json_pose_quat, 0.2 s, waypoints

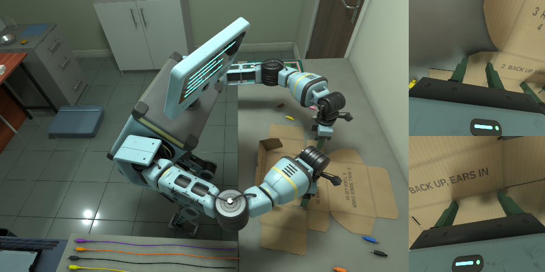R 623 -106 15, 3 0 -100, 11 -99 0, 90. L 654 128 39, 2 -8 -100, 13 -99 8, 43. Base. Camera 503 -645 927, -28 59 -76, 94 33 -9
{"right": {"position": [0.623, -0.106, 0.015], "rotation": [0.000, -0.998, -0.056, -0.017], "gripper": 0.090}, "left": {"position": [0.654, 0.128, 0.039], "rotation": [0.039, 0.997, 0.064, 0.006], "gripper": 0.043}, "base": [0.000, 0.000, 0.000]}

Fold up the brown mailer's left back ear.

{"right": {"position": [0.623, -0.102, 0.001], "rotation": [0.003, -0.998, -0.061, -0.016]}, "left": {"position": [0.655, 0.111, 0.057], "rotation": [0.076, 0.995, 0.064, 0.006], "gripper": 0.042}}
